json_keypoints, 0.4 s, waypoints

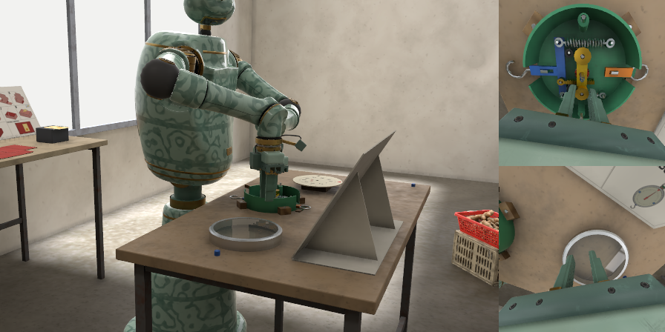R 369 -380 106, -1 0 -100, 55 -84 -1, 27. L 321 -141 45, 0 -1 -100, 93 -37 0, 24. Base. Camera 656 -1664 458, -25 95 -21, 97 26 2
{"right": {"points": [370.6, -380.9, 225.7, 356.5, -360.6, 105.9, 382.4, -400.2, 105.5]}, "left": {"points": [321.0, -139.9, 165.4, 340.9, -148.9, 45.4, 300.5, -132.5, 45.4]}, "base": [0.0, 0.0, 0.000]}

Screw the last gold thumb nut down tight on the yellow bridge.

{"right": {"points": [370.3, -380.6, 225.9, 356.2, -360.4, 106.1, 382.0, -400.0, 105.8]}, "left": {"points": [320.5, -139.9, 165.0, 347.1, -152.1, 45.0, 293.2, -129.1, 45.0]}}
